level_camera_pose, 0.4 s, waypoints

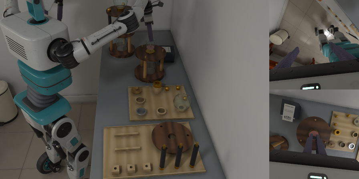R 102 717 1383, 18 98 1, 6 0 -100, 13. L -500 639 1461, -17 97 -20, 75 0 -66, 128. Base. Camera 984, 0 63 78, 100 0 0
R525679596518598501506500400013 L375660615483597480575500434128 B500500500

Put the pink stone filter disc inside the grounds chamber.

R525685596518598501506500400008
